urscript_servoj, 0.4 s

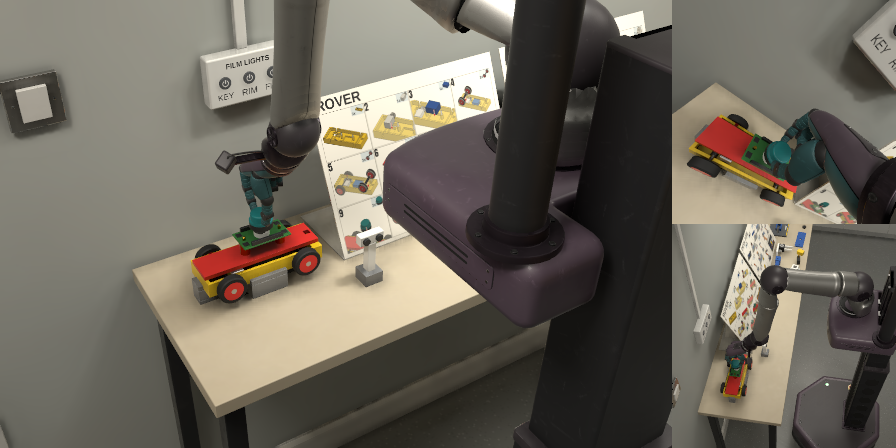R joints -24 70 -4 101 23 -27 0, 540 148 140, 1 0 -100, 100 -1 1, 18, tips 15 24 124, 15 70 125, 6 45 63, -10 43 56, -22 41 51. Torso joints 935. Base. Camera -474 589 884, 71 -41 -57, -51 -86 -1
servoj([-0.4117, 1.2190, -0.0721, 1.7577, 0.3952, -0.4740, 0.0063])
rq_move(206)
set_thumb([0.015, 0.024, 0.124])
set_index([0.015, 0.070, 0.125])
set_middle([0.006, 0.045, 0.063])
set_ring([-0.010, 0.043, 0.056])
set_little([-0.022, 0.041, 0.051])
set_torso([0.935])
set_base([0.000, 0.000, 0.0000])

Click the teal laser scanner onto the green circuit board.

servoj([-0.4024, 1.2219, -0.0689, 1.7598, 0.3846, -0.4771, 0.0084])
rq_move(247)
set_thumb([0.017, 0.038, 0.121])
set_index([0.017, 0.056, 0.122])
set_ring([-0.011, 0.042, 0.056])
set_little([-0.021, 0.041, 0.052])
set_base([0.000, 0.000, -0.0003])
